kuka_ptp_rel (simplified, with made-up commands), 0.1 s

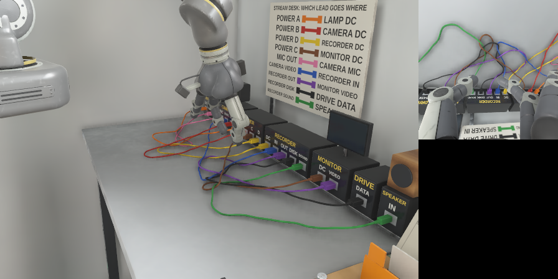R joints -13 42 -59 129 -86 -54 14, 453 -247 1000, 27 3 -96, 23 97 9, 43, tips 0 -34 176, 30 123 159, 0 32 178, -30 125 157. Torso joints 878. Base. Camera -112 -824 1267, 62 71 -34, 75 -66 0

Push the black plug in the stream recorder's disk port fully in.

PTP_REL {A1 -3.46, A2 -2.48, A3 -3.47, A4 2.52, A5 -2.99, A6 0.84, A7 1.43}
GRIP(52.0)
SET_thumb({thumb_x 0.0, thumb_y 4.5, thumb_z 0.1})
SET_middle({middle_x 0.0, middle_y -6.3, middle_z 0.0})
